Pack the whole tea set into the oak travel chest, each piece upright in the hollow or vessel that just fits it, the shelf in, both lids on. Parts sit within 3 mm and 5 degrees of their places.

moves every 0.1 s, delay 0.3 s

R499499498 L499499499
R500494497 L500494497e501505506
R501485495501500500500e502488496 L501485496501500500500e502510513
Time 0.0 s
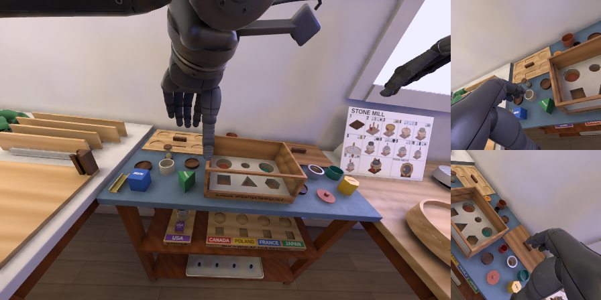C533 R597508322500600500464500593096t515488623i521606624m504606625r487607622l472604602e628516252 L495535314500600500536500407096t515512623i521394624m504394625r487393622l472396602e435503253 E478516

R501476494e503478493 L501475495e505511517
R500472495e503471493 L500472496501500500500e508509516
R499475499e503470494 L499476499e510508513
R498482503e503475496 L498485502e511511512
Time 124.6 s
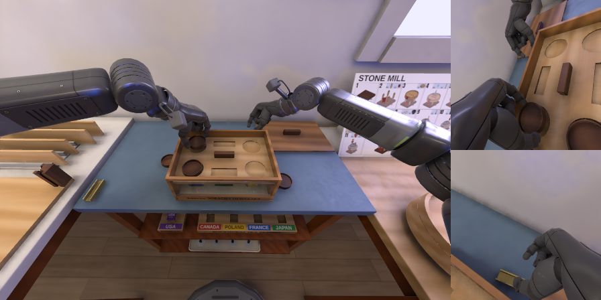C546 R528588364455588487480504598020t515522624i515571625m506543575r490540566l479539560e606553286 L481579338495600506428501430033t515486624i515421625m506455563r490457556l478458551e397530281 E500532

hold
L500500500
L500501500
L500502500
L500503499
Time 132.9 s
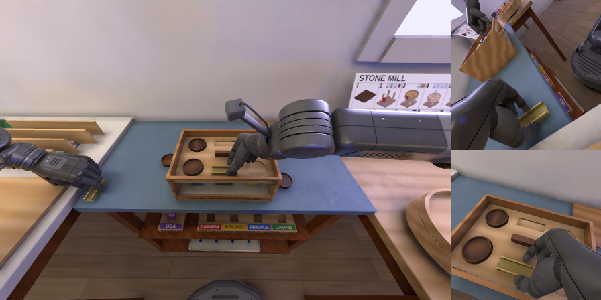C546 R506581314453587487504517598014t515526625i515567625m507545563r490542556l478542551e607539284 L402604311511599508401511504009t515471624i515436625m506456572r490460564l479461558e367554236 E500532

Rm499500506l501499504 Lm500500497r500500497l500500498
R501493499r500500504l500500503 L501493499
R501482499m500501503r500500502l500500502e499489498 L501481499m500500497r500499497l500499498
R508471500502498498500t501494500i500506501r500500502e504484493 L502466499501497500500
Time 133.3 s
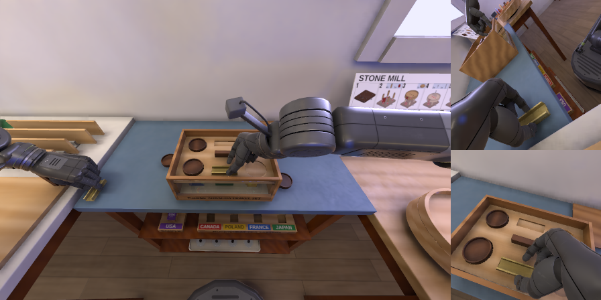C546 R506581314453587487504517598014t514526625i515568625m507542571r490540563l478540556e607539284 L402604311511599508401511504009t515470624i515436625m506456568r490460560l479461555e367554236 E500532

R522467501504494495500t501489500i500511501e513484485 L504454499501490500500m500500497l500499498
R538474503505491492500t500484500i499515500r500500501l501500501 L511449501501485499500e497494489
R551488505506489490500t500485500i500515500 L520450504501481499500m500499498r499499499l500499499e499493492
R557499506506488489500 L531457508501480499500
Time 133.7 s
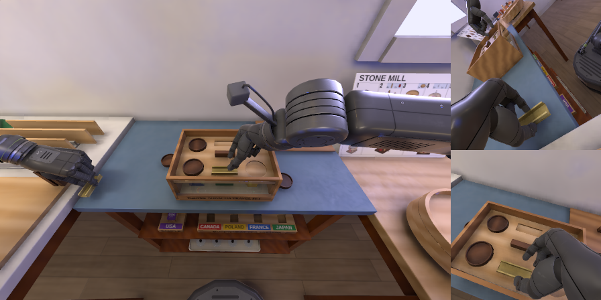C546 R508573314454588487503516599020t515523625i515571626m507543573r490540565l478540558e608535283 L403596311511599509401511501009t515471624i515436625m507456565r491459557l479460553e367553235 E500532

R559505506506487488500l500499501 L540468510501480498500
R556510506507487488500 L547480512502480498500t500490497r500498499
R554515506507487488500 L551487514502479498500
R545526504507487489500 L553492514502479498500
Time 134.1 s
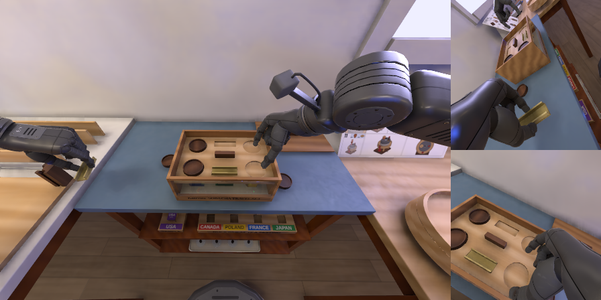C545 R528570317469594488489509599044t515506625i515588626m507543574r490540566l479540559e619535273 L411579314509599513404512476010t515471624i515436625m507455563r490459556l478459551e366551233 E500532

R531540503507487489500 L553494513501480498500e504489523
R516548501507488489500 L553494513501480498500
R506546500506490490500e504512497 L552494514502480498500
R501535498504492493500 L552495514502479498500
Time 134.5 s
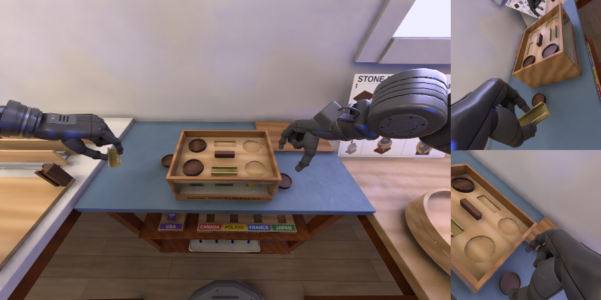C545 R549581319488599494471502596046t515505625i515588626m507543574r490540566l478539560e630544259 L433574321506598517416515448010t515470624i515436625m507455563r490457556l478459551e367549240 E500532

R499524498503495495500 L552494514502479498500
R499513498502497497500 L552493514502479498500e527475548
R500506499 L553494514502479498500e535473551
L553494514502479498500e542474552
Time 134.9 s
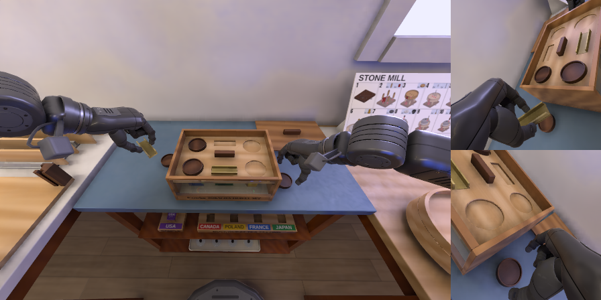C546 R551595319498600499460500592046t515505625i515588626m507543574r490540566l478539560e631547257 L452572325503598520431517429010t515470624i515436625m507455563r490457556l478459551e371543250 E500532

L553495514502479498500e550476552
L552494514502479498500e556477548
L552495514501479498500e563478544
L552497514501479498500
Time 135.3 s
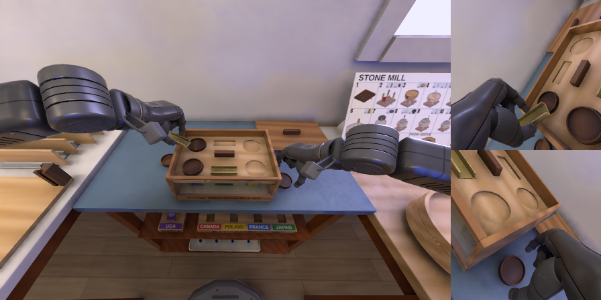C546 R551597319500600500459500591046t515505625i515588626m507543574r490540566l478539560e631549258 L472570331499597523454520414010t515470624i515436625m507455563r490457556l478459551e384533269 E500532

L552500514502480499500
L544509511502482499500
L529520507501487499500
L514525503501492499500e526508511
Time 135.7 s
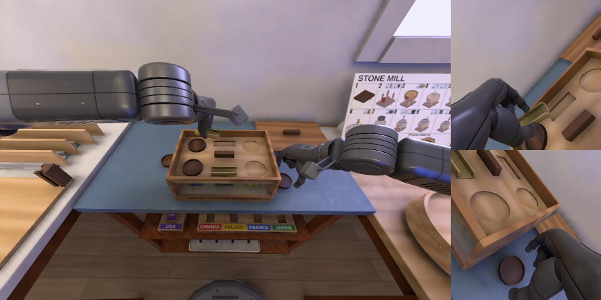C546 R551598319500600500459500591046t515505625i515588626m507543574r490540566l478539560e630549258 L493569337495597523481522404010t514470624i515436625m507455563r490457556l478459551e408525287 E500532

L504522501
R498498499 L500514499
hold
hold
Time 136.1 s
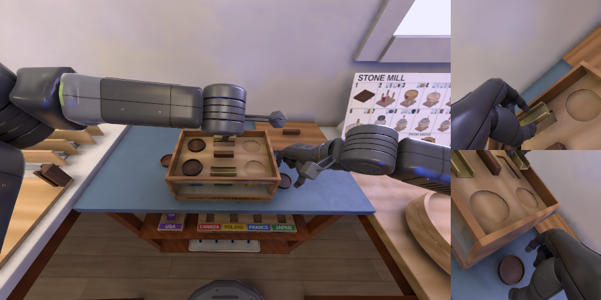C546 R551597319500600500459500591046t515505625i515588626m507543574r490540566l478539560e630549258 L503577340492597524497523403010t514470624i515436625m507455563r490457556l478459551e428526295 E500532

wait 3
L498499499
R498499499 L497499499
hold
hold
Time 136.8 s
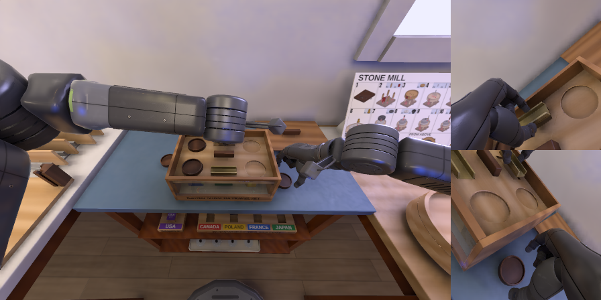C546 R551597319500600500459500591046t515505625i515588626m507543574r490540566l478539560e630549258 L504579340492597524497524403010t514470624i515436625m507455563r490457556l478459551e428527296 E500532

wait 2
L498500499500499500500
L497501499500498500500
L498502499
L499503499
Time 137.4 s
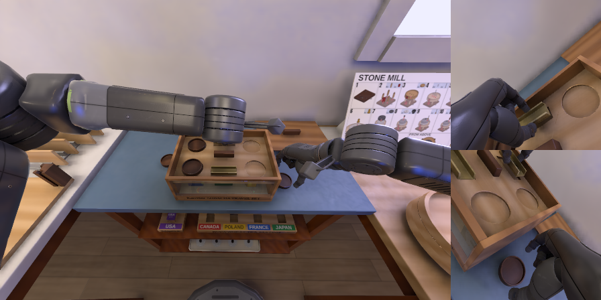C546 R551597319500600500459500591046t515505625i515588626m507543574r490540566l478539560e630549258 L503579340492597524496524403010t514470624i515436625m507455563r490457556l478459551e427527296 E500532

L499504499
L499504499
L499502499
hold
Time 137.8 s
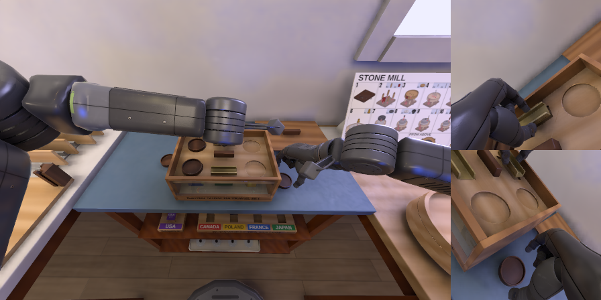C546 R551597319500600500459500591046t515505625i515588626m507543574r490540566l478539560e630549258 L503580340491597524498523403010t514470624i515436625m507455563r490457556l478459551e428528296 E500532

Lt502490498
hold
hold
R498508499 L499499498t501494499i501506499
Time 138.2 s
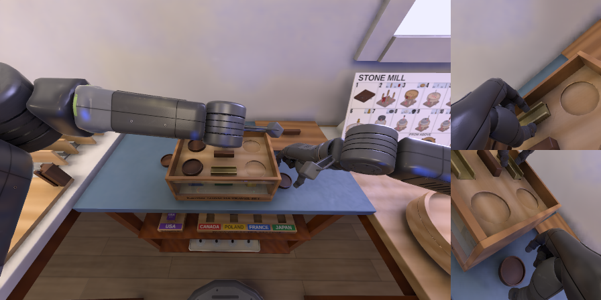C546 R551597319500600500459500591046t515505625i515588626m507543574r490540566l478539560e630549258 L503582340491597523498523403010t514470624i515436625m507455563r490457556l478459551e428528296 E500532

R497516499t500501500 Lt500499500i500501500
R497519499t500506500i500494500 Lt500501500i500499500
R498514499t500510500i500490500 L499498499t500502500i500499500
R499508499t500510500i500490500 L499496498t500503500i500499500
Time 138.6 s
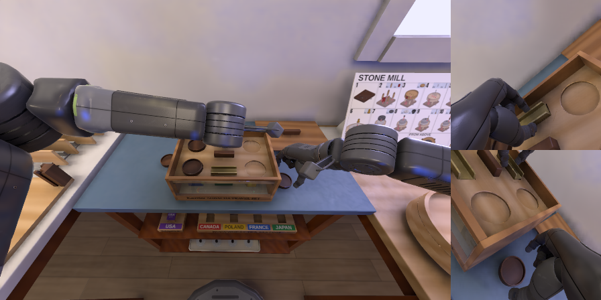C546 R551598319500600500459500591046t515505625i515588626m507543574r490540566l478539560e630549258 L503582340491597523498523403010t515470624i515436626m507455563r490457556l478459551e428528296 E500532

Rt500499500i500501500 L499494498t500503500i500498500
Rt500503499i500497499r500500499l501500499 Lt500502500
Rt501509499i501491499m500500497r500500497l501500497 L499497499m500501505r500502504l500501502
Rt501515498i501485498 Lm500502507l501502505
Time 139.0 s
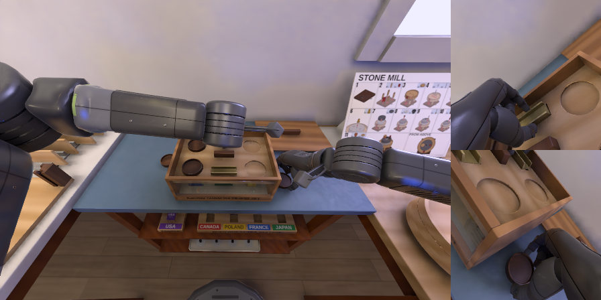C546 R550605319500600500459500591034t515513625i515581626m507543574r490540566l478539560e630551259 L502581340491597523498523403013t515472625i515434626m507455563r490457556l478459551e428528296 E500532

Rm500500497r500500497l501500497 Lm500502505r500502507l500501504
Rt501515498i501485498m500500497r500500497l501501497 Li500500499m500500505r500500504
R499492499t500515498m500500497 L499492499m500499505r500500504l500500502
R499482499m500500497r500500497l500500498 L499482499r500500502
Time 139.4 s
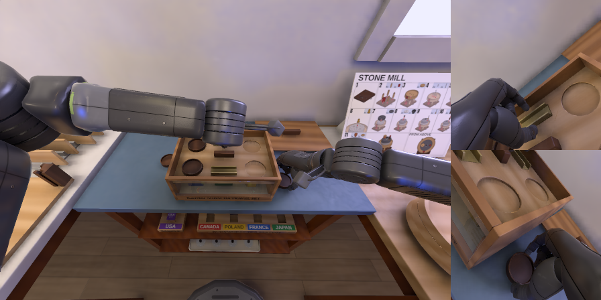C546 R550605319500600500459500591033t515514624i516579625m507543571r490540563l479539557e630551259 L503580340491597523498523403015t515474625i515432626m507457567r490459559l478460554e427528296 E500532

R499467499m500500497l500500498 L492472499499503499500t500505500i500496500r500500502
R499455499m500500497r500501497l500500498 L479467500497508497500t500511500i500490500r500500502l500500502e469489486
R498445500500498500500 L464474500494512496500t500515500i500486500
R495442501500494500500t501515498m500501498r500501498l500501499 L451487501493515495500t500516500i500485500
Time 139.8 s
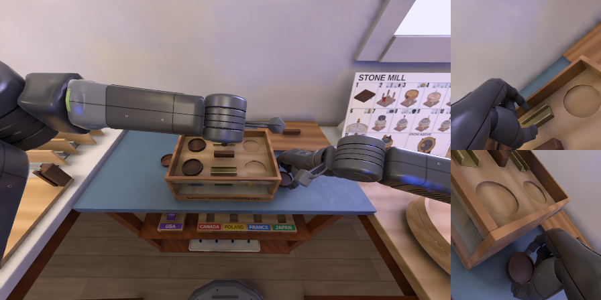C546 R550602319500600500459500591032t515514624i515579625m507543568r490540560l479540554e630551259 L503577339491597523498523403015t515474625i515431625m507457573r490459564l478460557e427526295 E500532

R490446505500491500500 L444502501492517495500l501500501
R481450513500489499500 L442504502492518495500
R470461521500488499500m500501499r500501499l500501499 L442505502492518495500
R461477527500488500500e469484537 L443505501493518495500i500499500
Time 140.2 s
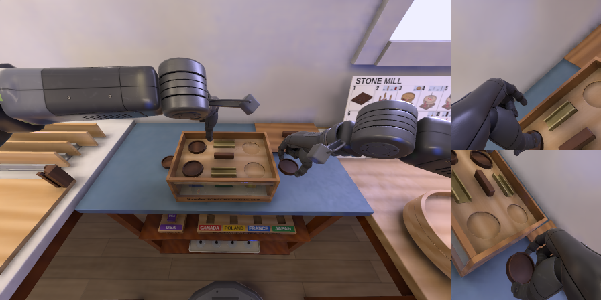C545 R549584320500600500456499590032t515514624i515579625m507544565r490541557l479540552e629545260 L491570341498598518485517403037t515489625i515417625m507456574r490459566l478460559e410527290 E500532

R457494531500488500500e465490538 L445509501493517495500e463522467
R456505532500488500500r499502499e464497537 L449517501492518495500e472521472
R464515526501490500500 L459527502492518495500e481521480
R479525515501493500500 L472541501492518495500
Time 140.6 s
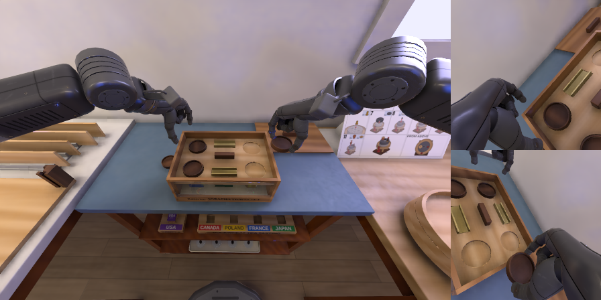C546 R537568329500600500440500580033t515514624i515579625m507545563r490542556l478541551e617536274 L466571341509599505460508409046t515495625i515412625m507456574r490459566l479460559e384539272 E500532

R492528506 L486546501493516496500
R499522501 L496543500494514496500
R501513499 L500534500496512497500
R501506499 L501524499497508498500
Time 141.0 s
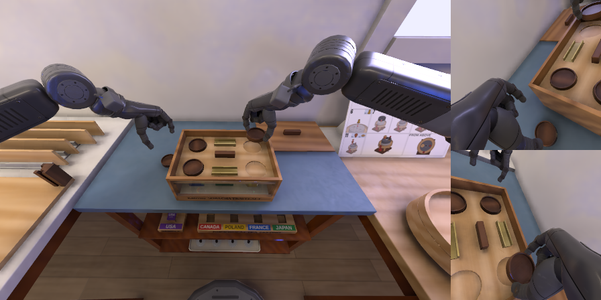C546 R526573337501600500431501573033t515514624i515579625m507545563r489543556l478541551e610537282 L452581341516598492442503419046t515495625i515412625m507456574r490459566l479460559e380545267 E500532

L501513499498505499500
hold
hold
hold
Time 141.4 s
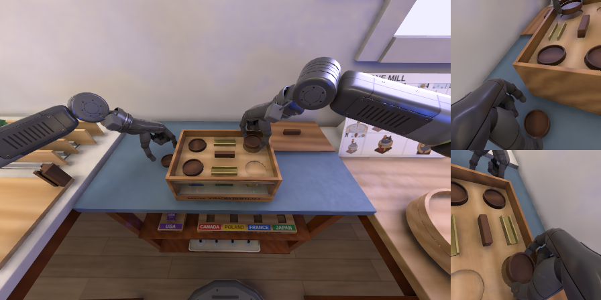C546 R525579338501600501431500572033t515514624i515579625m507545563r489543556l478541551e610540282 L451597341518597482429500430046t515495625i515412625m507456574r490459566l479460559e381554269 E500532

hold
hold
R502499499 L502499499
hold
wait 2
